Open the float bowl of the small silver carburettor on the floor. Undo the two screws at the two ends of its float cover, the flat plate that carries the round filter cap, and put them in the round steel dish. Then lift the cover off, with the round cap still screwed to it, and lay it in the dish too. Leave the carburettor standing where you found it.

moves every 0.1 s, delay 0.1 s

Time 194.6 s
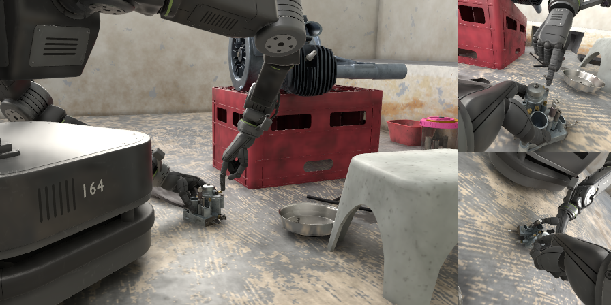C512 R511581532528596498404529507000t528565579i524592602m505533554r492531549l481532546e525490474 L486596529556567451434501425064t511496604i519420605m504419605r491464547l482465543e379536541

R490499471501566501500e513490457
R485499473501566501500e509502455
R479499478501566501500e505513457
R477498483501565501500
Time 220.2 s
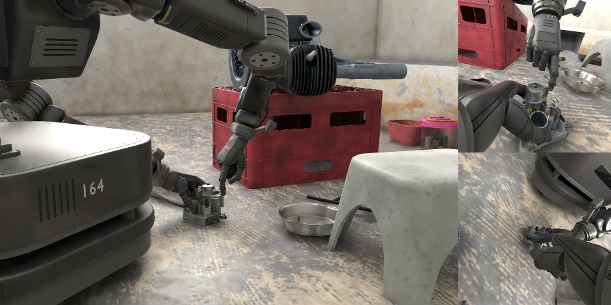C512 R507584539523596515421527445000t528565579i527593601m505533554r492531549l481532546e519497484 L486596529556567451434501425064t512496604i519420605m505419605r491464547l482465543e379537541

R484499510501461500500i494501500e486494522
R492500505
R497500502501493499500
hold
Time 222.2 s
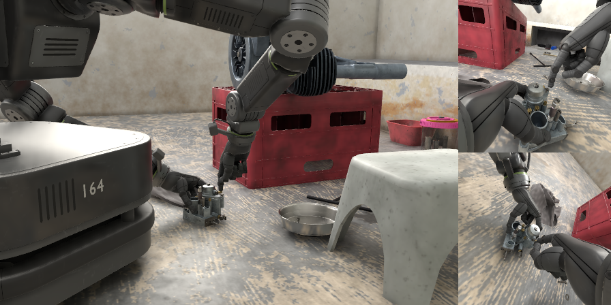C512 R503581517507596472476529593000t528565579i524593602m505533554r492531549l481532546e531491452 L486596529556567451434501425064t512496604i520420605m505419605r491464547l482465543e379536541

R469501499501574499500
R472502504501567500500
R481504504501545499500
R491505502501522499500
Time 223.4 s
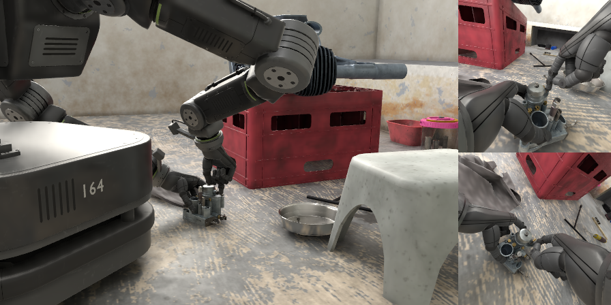C512 R492584518483596479560527575000t528565579i524591602m505533554r492531549l481532546e526505452 L486596529556567451434501425064t513496605i520420605m505419605r491464547l482465543e379536541

R500502499i501501499
hold
hold
R499501499
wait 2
Lt501467495
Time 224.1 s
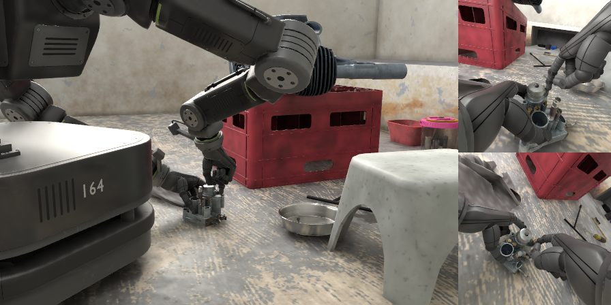C512 R492584517484596479560526575000t528565579i524592601m505533554r492531549l481532546e526505452 L486596529556567451434501425064t513496605i520420605m505419605r491464547l482465543e379536541

R501501499499496501500e502496502
R505501497499486501500i501499501
R511501496499473500500
R518501496499458500500
R523501498499449500500i501500500
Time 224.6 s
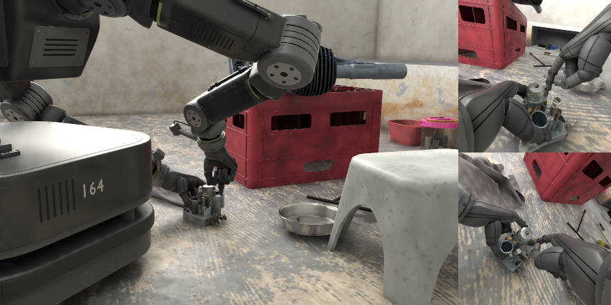C512 R493584517486596477550527583000t528565579i524592602m505533554r492531549l481532546e527503451 L486596529556567451434501425064t513496605i520420605m505419605r491464547l482465543e379537541

R525501501499443500500i500501500e508474500
R525501504499442500500
R524501509499442500500
R523500514499442500500i499501499
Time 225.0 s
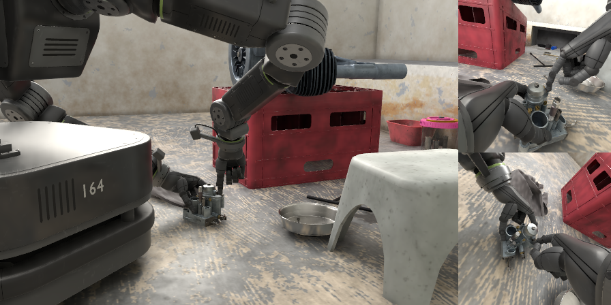C512 R501584517503596473492527596000t528565579i525592602m505533554r492531549l481532546e530495449 L486596529556567451434501425064t513496605i520420605m505419605r491464547l482465543e379536541

R521500518500442500500i498502499
R518498522500442500500i498502499
R514498525501442500500
R509498527501442500500i497501500
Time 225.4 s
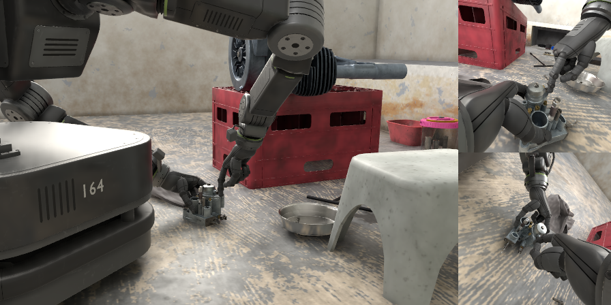C512 R509585521519596479433528569000t528565579i527592602m505533554r492531549l481532546e530492458 L486596529556567451434501425064t513496605i520420605m505419605r491464547l482465543e379536541

R504498528501442500500i496500500
R499498528500442500500e482509545
R494498527500442500500e479507547
R490498526500442499500i495500500e477505547
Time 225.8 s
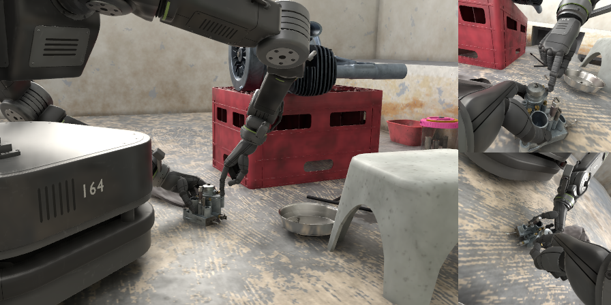C512 R511585530527596496404527511000t528565579i527592602m505533554r492531549l481532546e525496470 L486596529556567451434501425064t513496605i519419605m505419605r491464547l482465543e379536541

R486498524501442499500e477504542 Lt500467495
R483499521501442499500i494499501e477502539
R480500517500441500500e477496537
R481500514500448500500e479494532
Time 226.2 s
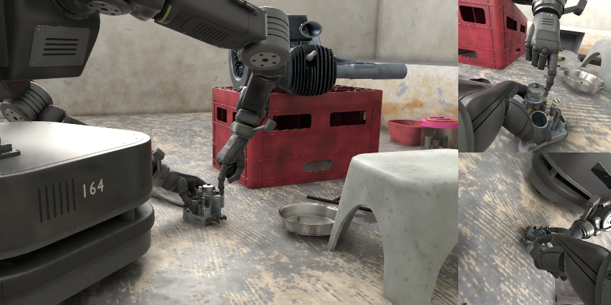C512 R507584539523596515419527448000t528565579i523593601m505533554r492531549l481532546e518497485 L486596529556567451434501425064t512496605i519419605m505419605r491464547l482465543e379537541

R486500509500466499500i498498501
R494500504501484499500
hold
Ri499498501
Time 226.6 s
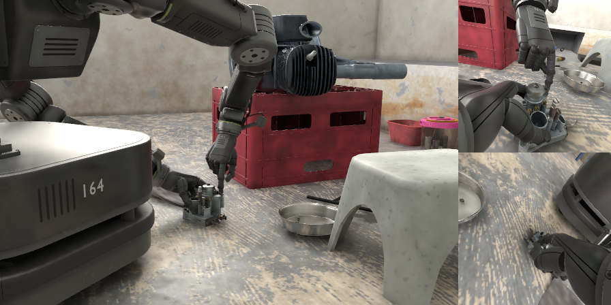C512 R502584542514596523451527417000t528565579i522594602m505533554r492531549l481532546e513496493 L486596529556567451434501425064t512496604i519419605m505419605r491464547l482465543e379536541

hold
R501499500501503500500i500497501
R503494499501510500500i501498500
R509490496501524500500
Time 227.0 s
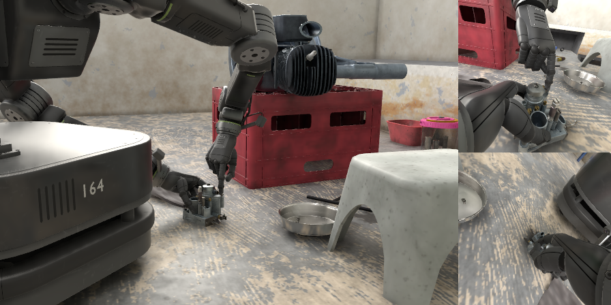C512 R502584542514596523450527418000t528565579i522594602m505533554r492531549l481532546e513496492 L486596529556567451434501425064t512495604i519419605m505419605r491464547l482465543e379536541

R516490490501544500500i501496501
R521493483500561500500i501499500e524495466
R521497476500572500500i501500500e527493458
R517498472500575500500e528490450 Lt503467495
